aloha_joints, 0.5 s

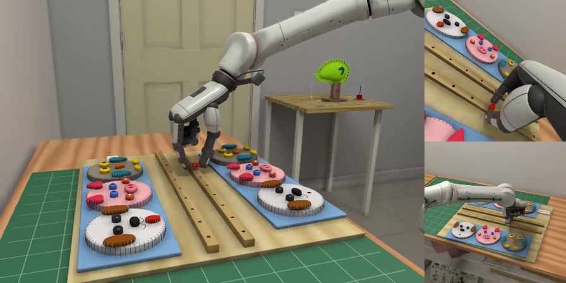R joints 33 29 85 20 46 -65, 692 -306 45, 0 0 -100, 100 0 0, 6, tips 22 47 176, 22 87 178, 9 61 96, -14 57 86, -30 57 78. Torso joints 270. Base. Camera 909 497 321, -30 -92 -26, -95 31 1
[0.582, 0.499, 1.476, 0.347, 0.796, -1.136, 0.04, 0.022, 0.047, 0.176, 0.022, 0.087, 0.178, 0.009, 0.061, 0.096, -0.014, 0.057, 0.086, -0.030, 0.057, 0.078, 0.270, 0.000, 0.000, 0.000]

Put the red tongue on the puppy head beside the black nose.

[0.506, 0.429, 1.579, 0.020, 0.575, -0.397, 0.00, 0.022, 0.053, 0.175, 0.023, 0.081, 0.176, 0.009, 0.062, 0.092, -0.015, 0.059, 0.082, -0.030, 0.058, 0.075, 0.270, 0.000, 0.000, 0.000]
